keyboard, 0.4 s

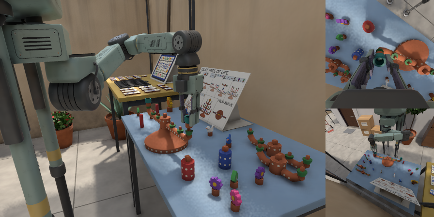R 76 239 659, 1 100 0, -76 1 65, 28. Base. Camera 408, -1 29 96, 100 5 0

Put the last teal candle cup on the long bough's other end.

> f3 x10
